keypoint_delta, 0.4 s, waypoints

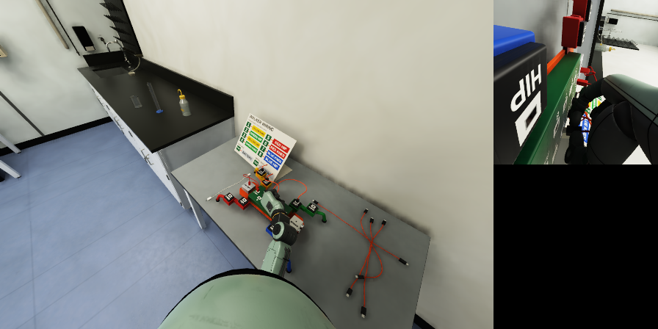R 156 707 492, 52 47 71, -77 -10 63, 0, tips 21 43 128, 31 68 131, 8 54 77, -13 52 68. Base. Head 0 44. Camera 807, 0 69 72, 100 0 0

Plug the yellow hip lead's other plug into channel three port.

R501504500503501497497500503t504513493i497486492m500500499r500500500 B500500500
